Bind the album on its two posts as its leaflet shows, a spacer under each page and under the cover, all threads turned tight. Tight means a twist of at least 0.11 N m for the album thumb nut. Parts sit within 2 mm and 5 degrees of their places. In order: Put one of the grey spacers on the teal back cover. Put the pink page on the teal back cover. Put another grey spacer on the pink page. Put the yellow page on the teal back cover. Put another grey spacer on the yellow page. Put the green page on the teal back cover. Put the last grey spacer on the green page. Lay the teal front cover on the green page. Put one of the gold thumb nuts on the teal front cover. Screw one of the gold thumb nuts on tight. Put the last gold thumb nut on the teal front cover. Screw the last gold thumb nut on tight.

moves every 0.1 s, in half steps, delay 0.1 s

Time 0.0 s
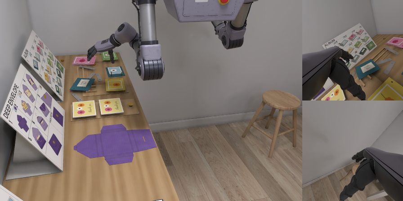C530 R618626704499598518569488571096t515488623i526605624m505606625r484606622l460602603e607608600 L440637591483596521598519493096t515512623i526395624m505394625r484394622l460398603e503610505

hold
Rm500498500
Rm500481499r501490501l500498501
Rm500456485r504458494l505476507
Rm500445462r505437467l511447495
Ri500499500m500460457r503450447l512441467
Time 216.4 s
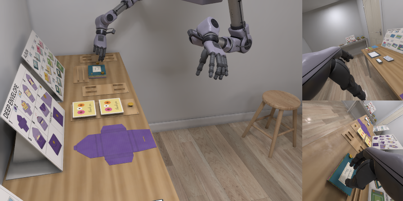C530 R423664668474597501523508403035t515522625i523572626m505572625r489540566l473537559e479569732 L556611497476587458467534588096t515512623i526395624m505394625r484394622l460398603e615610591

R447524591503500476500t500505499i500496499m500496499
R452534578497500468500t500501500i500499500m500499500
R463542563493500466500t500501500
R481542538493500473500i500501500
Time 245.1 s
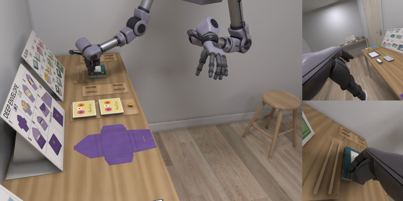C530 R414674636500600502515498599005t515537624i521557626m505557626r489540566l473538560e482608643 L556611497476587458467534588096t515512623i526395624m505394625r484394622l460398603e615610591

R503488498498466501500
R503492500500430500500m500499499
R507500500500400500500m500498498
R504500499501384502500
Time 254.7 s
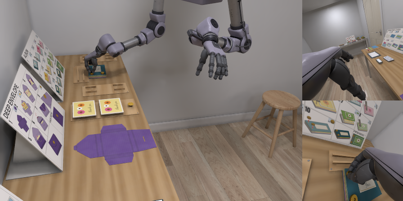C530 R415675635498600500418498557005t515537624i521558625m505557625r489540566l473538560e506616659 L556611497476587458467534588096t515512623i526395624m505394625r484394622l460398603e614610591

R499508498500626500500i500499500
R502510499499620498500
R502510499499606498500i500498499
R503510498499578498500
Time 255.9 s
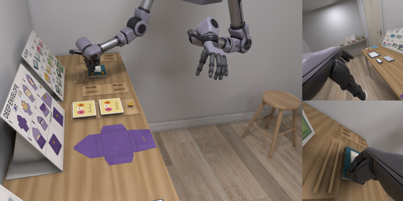C530 R415673635500600502510498599006t515537624i521557625m505559627r489540566l473538560e485609644 L556611497476587458467534588096t515512623i526395624m505394625r484394622l460398603e614610591

R504498499500406500500
R506500501501388502500
R506500501501382502500
R506500501500380500500
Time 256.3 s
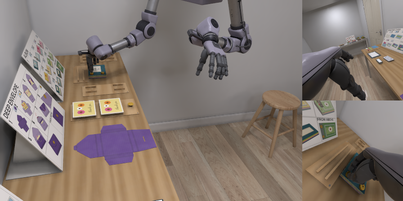C530 R415672635500600502445498584006t515537624i521557625m505557625r489540566l473538560e502615655 L556611497476587458467534588096t515512623i526395624m505394625r484394622l460398603e614610591

R503500500498380501500
R502500503498380501500
R502500503498384501500
R501498504498380501500
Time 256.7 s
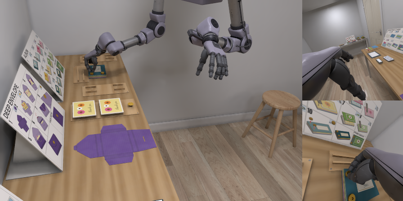C530 R416673635499600501401499516006t515537624i521557625m505557625r489540566l473538560e511616674 L556611497476587458467534588096t515512623i526395624m505394625r484394622l460398603e615610591

R501498504497380502500
R498498504496382501500
R498498504497384500500
R497496502499384498500
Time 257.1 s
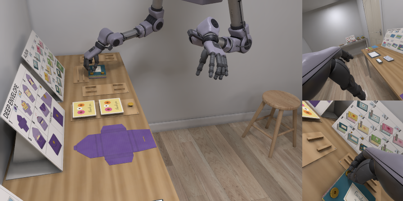C530 R416673636498600500422498437006t515537624i521557625m505557625r489540566l473538560e502610694 L556611497476587458467534588096t515512623i526395624m505394625r484394622l460398603e615610591

R497498502498382497500
R497498502498380497500
R497496502498382497500
R496496501498380497500
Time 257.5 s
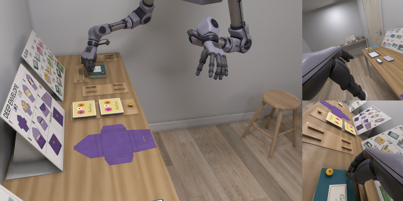C530 R416673637498600499495499400006t515537624i521557625m505557625r489540566l473538560e482604696 L556611497476587458467534588096t515512623i526395624m505394625r484394622l460398603e614610591

R494496499499382496500
R496496498501380494500
R498496497502382496500
R498496497502384496500
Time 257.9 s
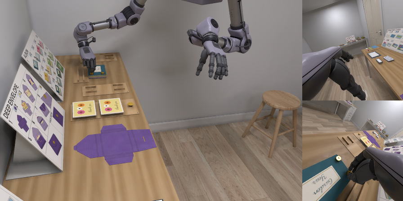C530 R415673637500600498570499429006t515537624i521557625m505557625r489540566l473538560e467602673 L556611497476587457467534588096t515512623i526395624m505394625r484394622l460398603e614610591

R498500497503396498500
R498504497503418498500
R502514499503450498500
R502518499502484499500
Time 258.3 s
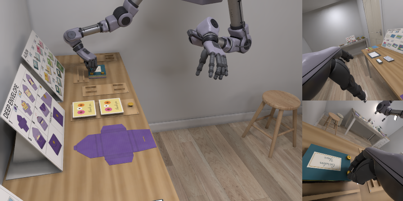C530 R415674637501600499599499487006t515537624i521557625m505557625r489540566l473538560e460597654 L556611497476587457467534588096t515512623i526395624m505394625r484394622l460398603e614610591

R503512500503532500500
R504508502503572500500
R505508504502602499500i500499500
R505508504500618500500
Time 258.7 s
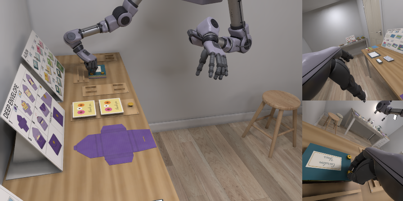C530 R415675636501600499592499460005t515537624i521557625m505556623r489540566l473538560e464600665 L556611497476587458467534588096t515512623i526395624m505394625r484394622l460398603e615610591

R505508504498626501500m500502503
R505508504497626500500
R504508502497624500500m500503503
R504508502497626500500m500503504
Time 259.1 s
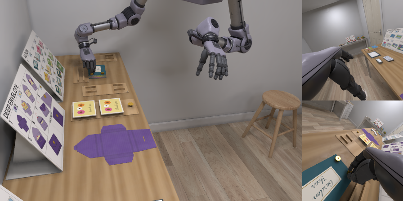C530 R416675636500600498530498405004t515537624i521557625m505555624r489540566l473538560e478604691 L556611497476587458467534588096t515512623i526395624m505394625r484394622l460398603e615610591

R506508501497624500500m500504504
R504508499499620498500
R504508499500614500500m500505503
R504510499500612500500m500506503
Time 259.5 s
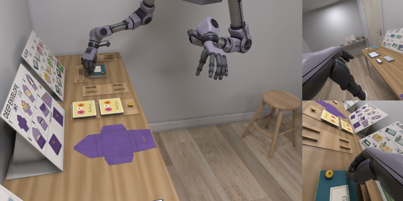C530 R416674636499600498449498414004t515537624i521557625m505555625r489540566l473538560e498609696 L556611497476587458467534588096t515512623i526395624m505394625r484394622l460398603e615610591

R504510499500616500500
R504510499500618500500m500505503
R504510499500622500500
R503510500502624499500
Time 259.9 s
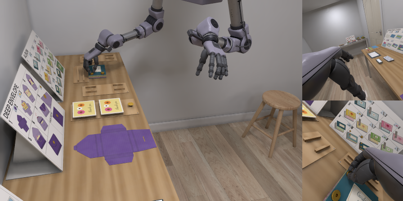C530 R416674635497600499402497478005t515537624i521557625m505558626r489540566l473538560e511615679 L556611497476587458467534588096t515512623i526395624m505394625r484394622l460398603e614610591

R503512500500624497500
R503514500500626497500
R499510498500626500500m500498499
R499508498500624500500m500496498
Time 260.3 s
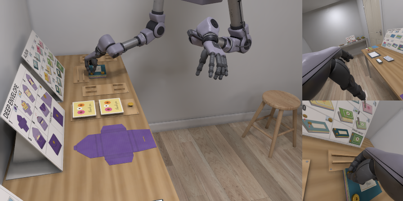C530 R415675635498600500420499560008t515536624i521556625m505563629r489540566l473538560e505616658 L556611497476587457467534588096t515512623i526395624m505394625r484394622l460398603e614610591

R501508502502602499500m500494497
R506506501503556498500i500504501m500492497
Ri500502501m500492497
Rt500503499m500491496
